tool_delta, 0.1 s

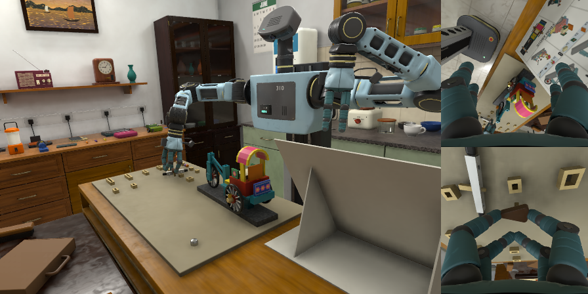R -230 346 1122, -22 97 -13, 51 0 -86, 33, tips 19 -25 130, 19 24 131, -19 5 128, -19 -6 128. L 286 122 723, -8 100 4, -38 1 -92, 112, tips 19 66 131, 19 -66 131, -19 -66 131, -19 66 131. Base. Camera 404, -1 23 97, 100 6 0

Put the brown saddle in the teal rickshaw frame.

R492514458500500499485t500516495i500475491m500485492r500515492 L500500500t500500500i500500500m500500500r500500500 B500500500
